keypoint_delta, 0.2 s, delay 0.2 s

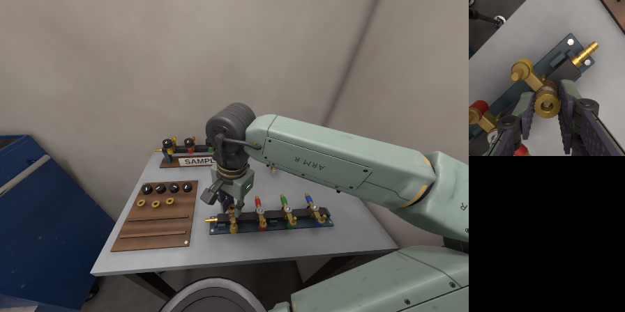R -5 380 237, 0 100 0, -78 0 62, 24. Base. Camera 468, 0 64 77, 100 0 0

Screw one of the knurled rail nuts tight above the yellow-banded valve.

R500502501465500488535500509 B500500500
